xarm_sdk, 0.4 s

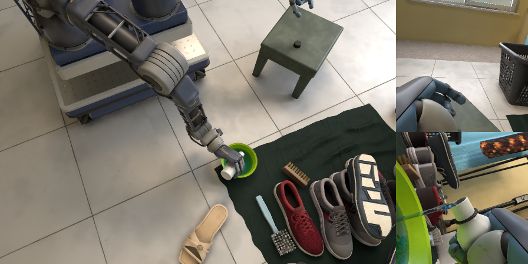R 749 188 83, 73 -2 -68, 58 54 61, 0, tips 14 36 100, 18 43 103, 4 33 99, -10 39 100. L 393 598 350, 79 21 -58, 26 -97 0, 32, tips 13 -9 104, 13 -70 105, 6 -37 62, -8 -34 55. Camera 912 -46 1015, -36 17 -92, 42 91 0
right.set_servo_cartesian([748.6, 188.4, 82.7, 138.2, 23.6, 112.9])
right.set_gripper_position(0)
right.move_thumb(14.0, 36.1, 99.7)
right.move_index(17.6, 42.6, 102.6)
right.move_middle(4.3, 33.3, 99.5)
right.move_ring(-10.0, 39.1, 100.5)
left.set_servo_cartesian([392.8, 598.0, 349.9, 179.8, -54.9, 14.9])
left.set_gripper_position(336)
left.move_thumb(12.8, -8.9, 104.4)
left.move_index(12.8, -69.8, 105.3)
left.move_middle(5.6, -36.8, 61.9)
left.move_ring(-8.2, -33.6, 55.2)

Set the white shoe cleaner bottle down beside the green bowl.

right.set_servo_cartesian([748.5, 188.4, 82.6, 138.2, 23.5, 112.9])
right.move_thumb(18.5, 65.5, 81.0)
right.move_index(15.9, 23.5, 92.3)
right.move_middle(3.9, 30.7, 97.8)
right.move_ring(-9.6, 36.7, 99.5)
left.set_servo_cartesian([392.7, 598.0, 349.7, 179.9, -54.9, 14.9])
left.set_gripper_position(337)
left.move_thumb(12.9, -9.1, 104.4)
left.move_index(12.3, -70.2, 105.7)
left.move_middle(5.6, -36.9, 62.0)
left.move_ring(-8.2, -33.6, 55.3)
